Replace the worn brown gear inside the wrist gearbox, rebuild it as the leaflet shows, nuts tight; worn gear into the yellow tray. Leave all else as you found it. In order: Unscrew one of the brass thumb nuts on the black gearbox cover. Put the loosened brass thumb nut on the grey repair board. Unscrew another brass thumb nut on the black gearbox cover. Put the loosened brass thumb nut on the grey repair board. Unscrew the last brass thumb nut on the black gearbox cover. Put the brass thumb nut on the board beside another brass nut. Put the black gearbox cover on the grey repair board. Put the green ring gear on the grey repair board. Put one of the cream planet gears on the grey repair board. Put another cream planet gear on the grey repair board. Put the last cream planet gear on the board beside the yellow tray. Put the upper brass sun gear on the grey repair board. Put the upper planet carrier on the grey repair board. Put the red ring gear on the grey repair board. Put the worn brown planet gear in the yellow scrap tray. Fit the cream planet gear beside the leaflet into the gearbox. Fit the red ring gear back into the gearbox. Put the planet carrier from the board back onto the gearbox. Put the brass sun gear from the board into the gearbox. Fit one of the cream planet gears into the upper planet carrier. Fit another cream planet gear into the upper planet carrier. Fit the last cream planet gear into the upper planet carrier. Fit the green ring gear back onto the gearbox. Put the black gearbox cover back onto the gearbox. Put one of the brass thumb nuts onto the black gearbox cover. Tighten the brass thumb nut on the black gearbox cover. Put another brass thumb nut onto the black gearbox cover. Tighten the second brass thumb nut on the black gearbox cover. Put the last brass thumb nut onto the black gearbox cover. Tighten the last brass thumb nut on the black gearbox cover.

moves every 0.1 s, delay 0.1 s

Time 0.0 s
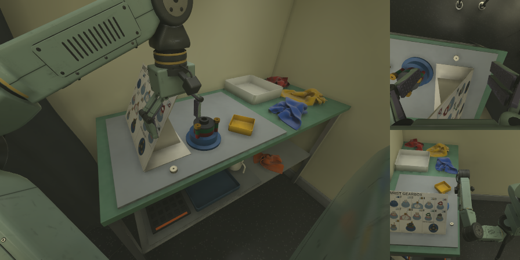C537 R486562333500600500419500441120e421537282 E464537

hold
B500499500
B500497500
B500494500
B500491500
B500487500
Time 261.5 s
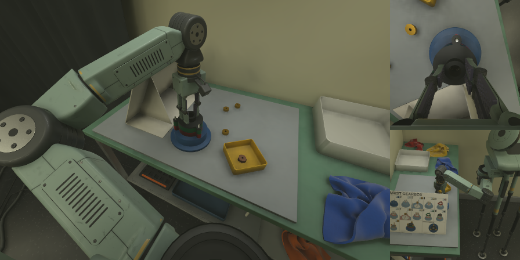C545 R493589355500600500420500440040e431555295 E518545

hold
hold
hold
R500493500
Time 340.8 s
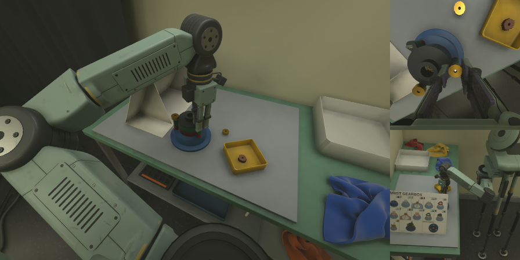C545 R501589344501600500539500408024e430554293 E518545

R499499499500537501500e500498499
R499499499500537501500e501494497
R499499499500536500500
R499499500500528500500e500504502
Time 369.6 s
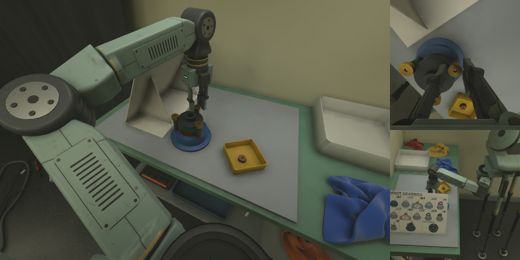C545 R499588367500600500568500573031e440545301 E518545

R500500500500440500500e501498499
R500500500500442500500e500500500
R500500500500441500500
R500500500500445500490e503488495
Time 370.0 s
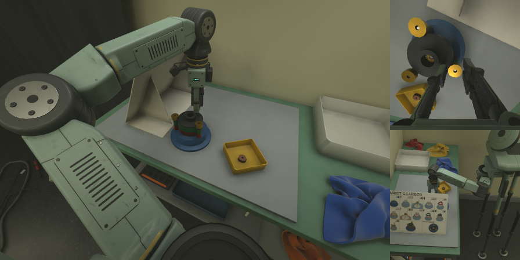C545 R499588367500600500487500599031e441543300 E518545

R500499500500461500500
R500500500500482500500e499502500
R500500501500495500500
hold
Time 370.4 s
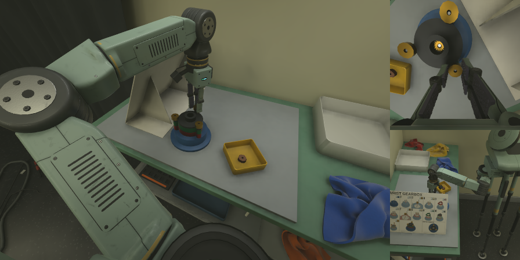C545 R499588367500600500452500588025e441542300 E518545

hold
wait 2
R500500501500525499500
R500500501500549499500
R500500501500558500500
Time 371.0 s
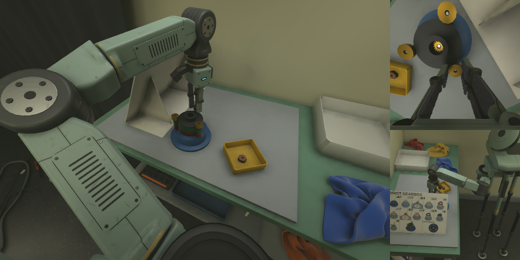C545 R499588367500600500475500597025e440545301 E518545

R500500500501560500500
R500500500501561500500
R500500500500559500500
R500500500500559500500e500507504
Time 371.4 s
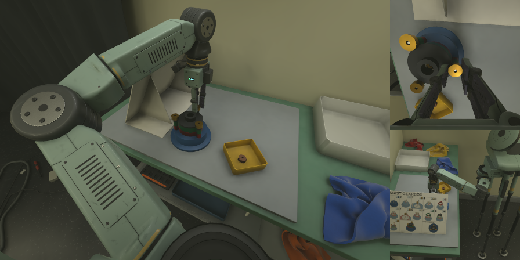C545 R499588367500600500559500581025e439553304 E518545

R500500500500558500500
R501500500500560500500e500499500
R501500500499560500500e500500500
R500500500500560500500e500496498
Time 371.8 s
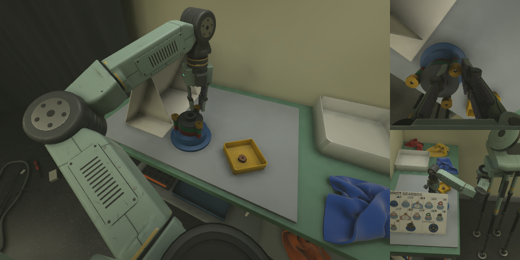C545 R499588367500600500600500507025e439554305 E518545

R500500500500560500500
R500500499500559500500e500499499
R500500499499556500510e500499499
R500500499499538500506
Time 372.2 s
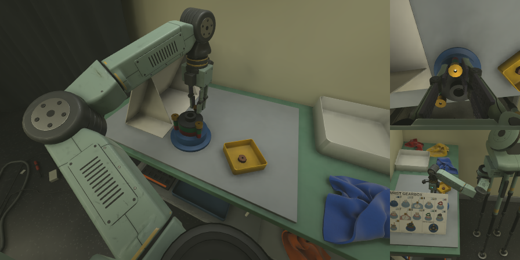C545 R499588367500600501576500435025e439553305 E518545

R501500500500514500500
R500501500500481500500
R500500500500455500500
R500499500500443500500
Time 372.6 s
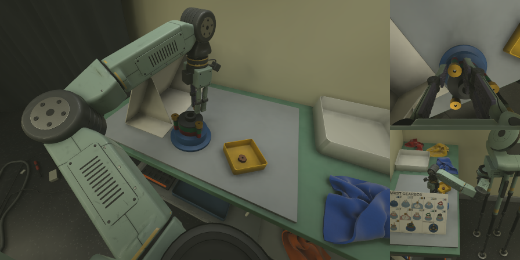C545 R499588367500600500568500427031e439551304 E518545

R500500500500442500500
R500500500500442500500
R499500500500440500500e501492496
R499500500500441500500e500500500
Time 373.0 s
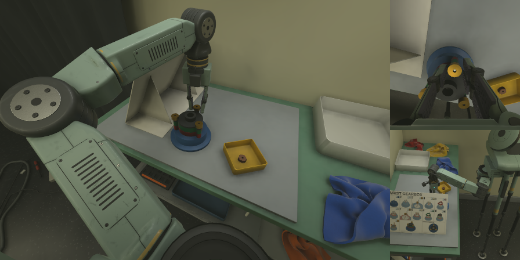C545 R499588367500600500600500505031e440544301 E518545

R500500500500441500500e500502501
R500500500500441500500e500500500
R501500500500440500500e500499500
R500500500500441500500e501497499
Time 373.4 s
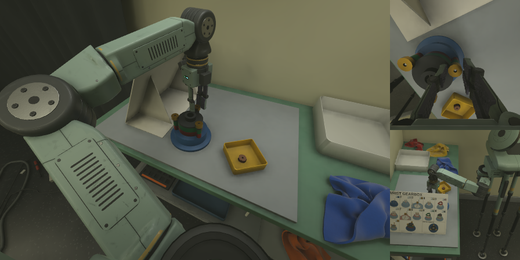C545 R499588367500600500568500574031e440545301 E518545

R500500500500441500500e501498499
R500500500500442500500
R500500500500445500490e502491496
R500499500500462500500
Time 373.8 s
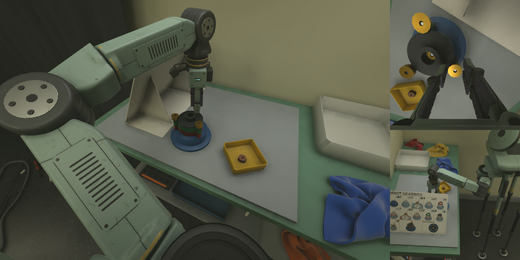C545 R499588367500600500477500597031e441541299 E518545

R500500500
R500500500500519500500
R500500500500545500500
R500500500500558500500e495523511
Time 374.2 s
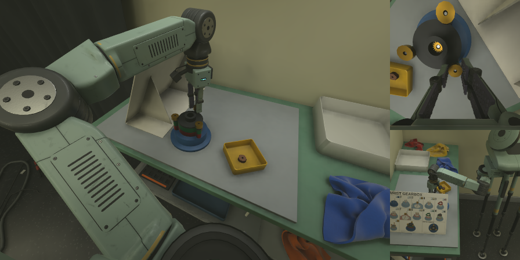C545 R499588367500600500465500594025e441542300 E518545

R500500500500560500500
R500500500500560500500
R500500500500559499500
R501500500500558499500e499506502
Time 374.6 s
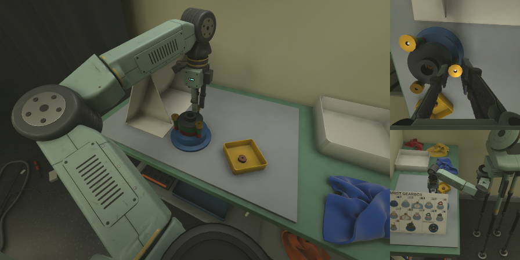C545 R499588367499600500558500581025e439553304 E518545

R501500500500560500500
R501500500500559500500e500500500
R500500500500560500500e500500500
R500500499500558500500e500501500
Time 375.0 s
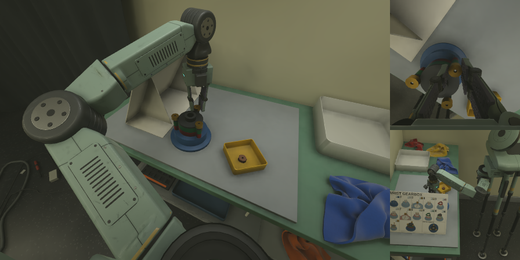C545 R499588367500600500600500506025e439553305 E518545

R500500499500559500500e500500500
R500500499500559500500e500498499
R500500499500556500510e500497499
R500500499499538500506
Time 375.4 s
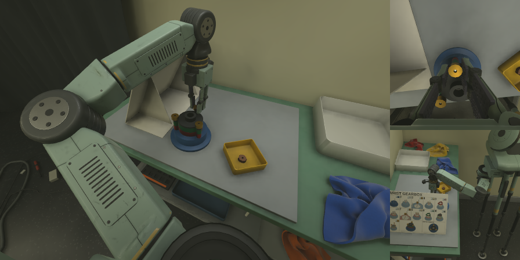C545 R499588367500600501576500435025e439553305 E518545

R500500500500518500500
hold
R500500500500501500500
hold
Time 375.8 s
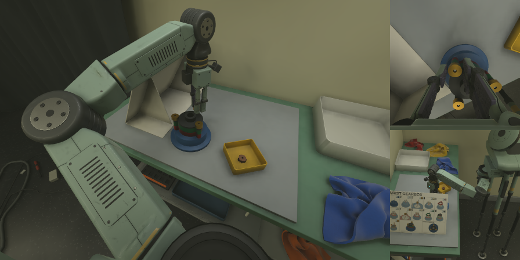C545 R499588367500600500548500412031e439554305 E518545

hold
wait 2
R500500500500475500500
R500500500500451500500
R500500500500441500500
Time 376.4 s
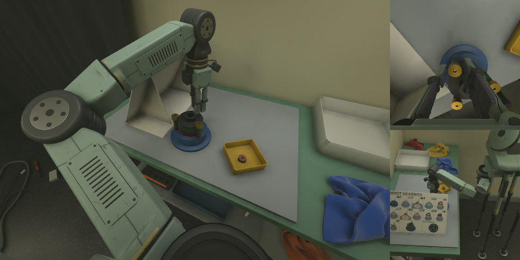C545 R499589367500600500559500420031e439553304 E518545

R500500500500441500500
R500500500500442500500e503485493
R499499500500440500500e502492496
R499500500500441500500e500502501
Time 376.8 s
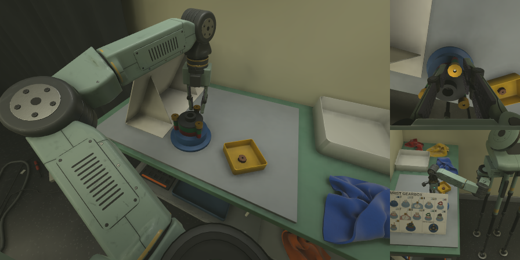C545 R499589367500600500600500505031e440545301 E518545

R500500500500441500500e500499499
R501500500500442500500e500500500
R500499499500442500500e500499499
R500500500500441500500e499503501
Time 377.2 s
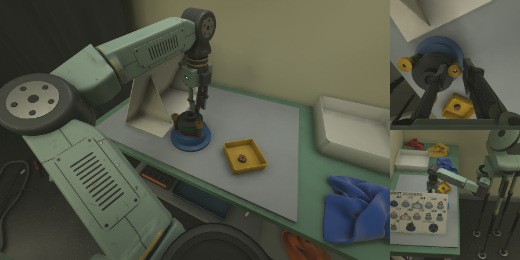C545 R499588367500600500559500580031e440544301 E518545

R500500500500441500500
R500500500500442500500e502489494
R500500500500444500483e500497498
R500500500500462500500
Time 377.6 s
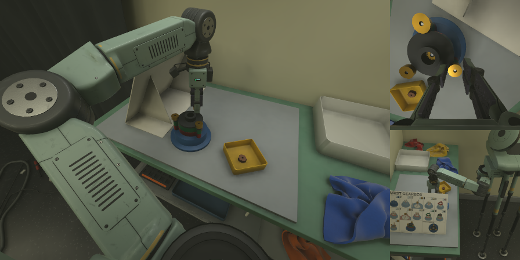C545 R499588367500600500487500599031e441542300 E518545

R500500500500482500500
R500500500500494500500
hold
hold
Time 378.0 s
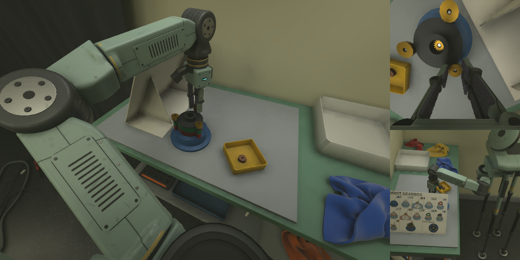C545 R499588367500600500452500588025e441542300 E518545

hold
hold
R500500500500521500500e497511505
R500500500500542500500
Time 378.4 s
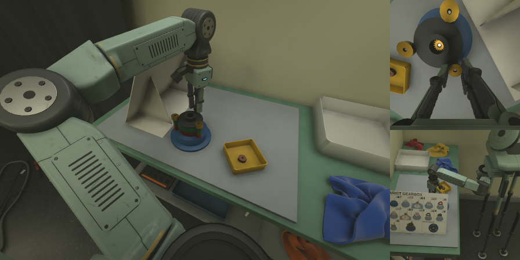C545 R499588367500600500455500589024e441544300 E518545

R500500500500551500500
R499500500500551500500
R499500500500550500500
R500500500500550500500
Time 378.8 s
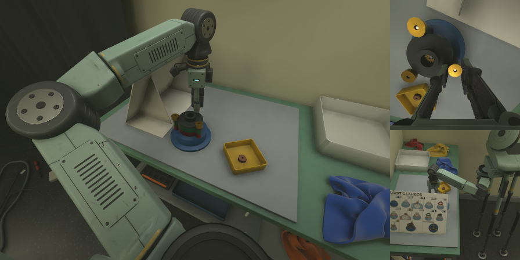C545 R499588367500600500527500596024e439551303 E518545

R500500500500544500500
R500500500500538500500e500501500
R500499500500535500500
R500499500500533500500
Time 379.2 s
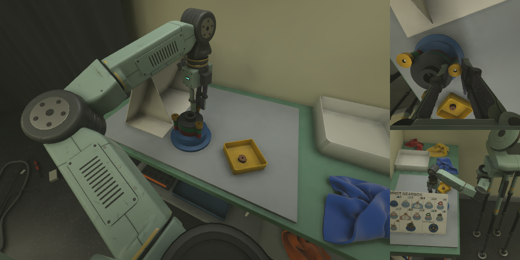C545 R499588367500600500579500561024e439553305 E518545

R500499500500532500500e500504502
R500499500500534500500e500494497
R500499500500534500500
R500499500500533500500
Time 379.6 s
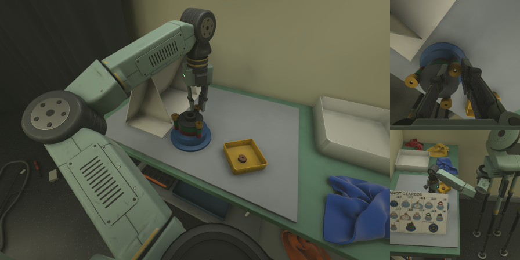C545 R499588367500600500599500517024e439553305 E518545

R500499500500533500500e500504502
R500499500500534500500e501494498
R500499500500533500500
R500499500500532500500
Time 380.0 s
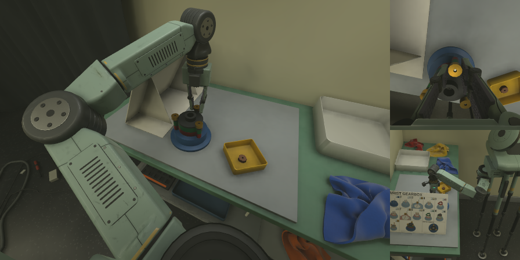C545 R499588367500600500595500468024e439553305 E518545

R500499500500525500500
R500499500500517500500e501498500
R501499500500513500500e501493497
R500500500500495500500e500502501
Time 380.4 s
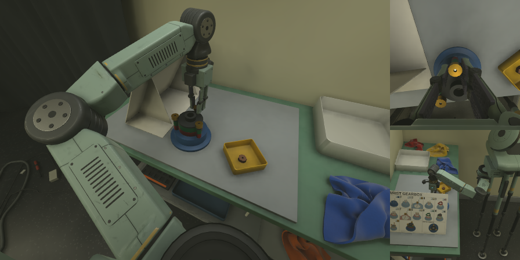C545 R499588367500600500579500439024e439553305 E518545

hold
hold
hold
hold
R500500500500499500510
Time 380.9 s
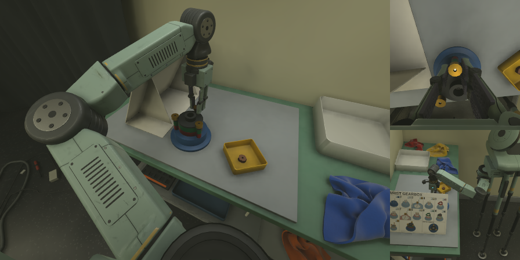C545 R499588367500600500583500444024e439555305 E518545

R500500500500499500509
hold
hold
R500494500
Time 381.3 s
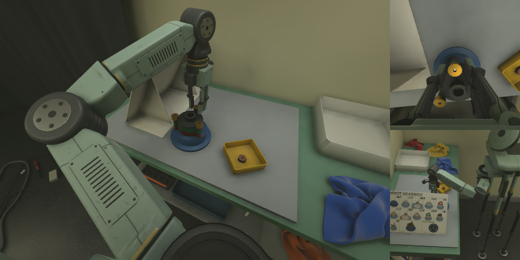C545 R499588367500600500583500444033e439555305 E518545

R500484500
R500478495
R499478486
R497481474500500500527
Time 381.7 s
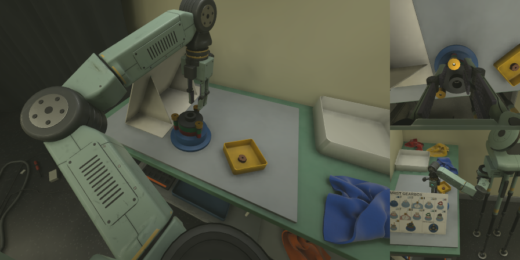C545 R499581365500600500583500444033e440552305 E518545

R497483463
R497486456
R497489455
R496491455
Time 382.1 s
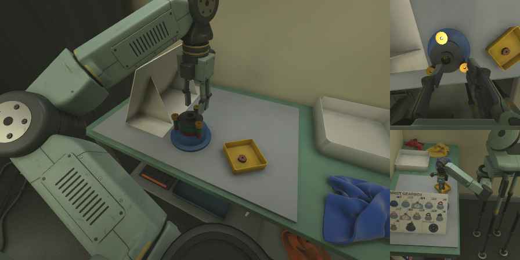C545 R498574349500600501583500444050e435548296 E518545

R496492455
R497494459e488493471
R498496468
R499497481
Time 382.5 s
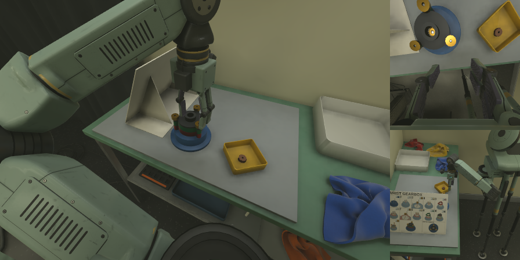C545 R496571331500600501583501445060e429546284 E518545

R499499491
R500500498
hold
hold
